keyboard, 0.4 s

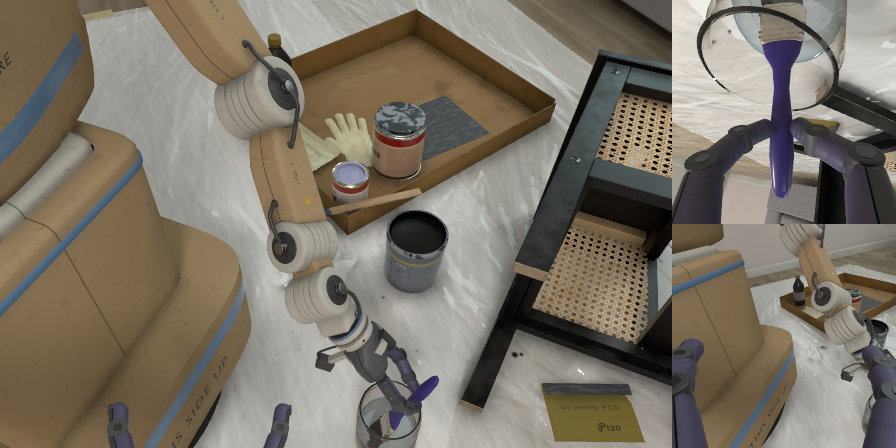R -121 504 208, -11 20 97, 98 18 7, 126, tips 0 -74 146, 0 74 147. L 119 801 367, 60 77 -23, 8 22 97, 11, tips 0 13 146, 0 -15 146. Camera 942, 0 75 66, 100 0 0

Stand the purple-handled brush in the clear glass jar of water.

L> f1 s1 x11
